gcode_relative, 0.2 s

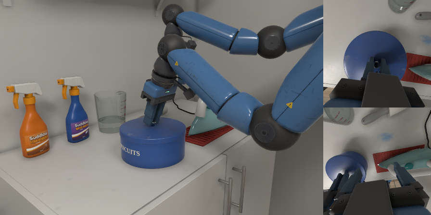R 677 10 1054, 0 0 -100, 0 -100 0, 94. L 623 181 972, 34 0 -94, 0 -100 0, 20. Camera 104 740 1217, 63 -73 -26, -76 -65 -1

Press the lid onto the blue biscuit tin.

T2 G91 G1 X0.2 Y0.0 Z-4.1 A0.0 B0.0 C0.0 S11.4
